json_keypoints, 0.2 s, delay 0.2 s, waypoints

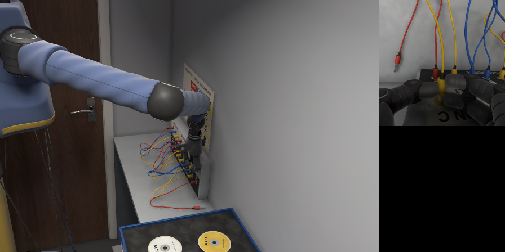R 721 -360 164, 8 16 -98, 16 97 17, 7, tips 0 -16 158, 15 13 160, -15 13 160. Base. Camera -64 -1661 1144, 45 77 -45, 88 -48 6
{"arm": {"points": [711.5, -378.8, 282.4, 718.8, -372.8, 162.0, 723.0, -347.0, 166.5], "thumb": [0.0, -15.6, 158.4], "index": [15.2, 13.5, 160.3], "middle": [-15.2, 13.4, 159.9]}, "base": [0.0, 0.0, 0.000]}

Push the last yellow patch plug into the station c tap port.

{"arm": {"points": [711.9, -379.1, 282.5, 718.6, -378.7, 161.2, 724.5, -341.8, 167.6], "thumb": [0.0, -20.6, 158.4], "index": [15.2, 18.5, 160.3], "middle": [-15.2, 19.9, 159.8]}, "base": [0.3, 0.0, 0.000]}
